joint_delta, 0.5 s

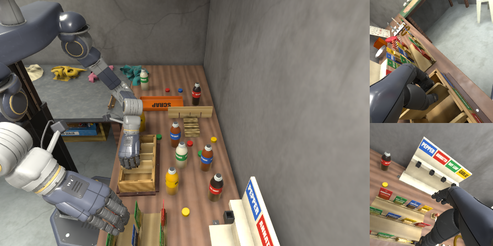R joints 82 70 -50 105 70 -96 8, 430 -411 350, 0 0 -100, 100 0 0, 96, tips 15 -12 123, 21 106 124, 4 106 125, -13 107 122, -28 104 102. L joints 15 30 -66 97 46 -75 -29, 353 -90 104, 1 0 -100, -6 100 0, 1, tips 15 -40 125, 21 -56 125, 4 -55 125, -13 -52 122, -27 -53 109. Torso joints 644. Base. Camera 636 -624 834, -8 75 -66, 99 14 4

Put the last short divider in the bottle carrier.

R500500500499500500500500 L515466485466482538460499t499488496i500506498m500502499r500502499l499501500
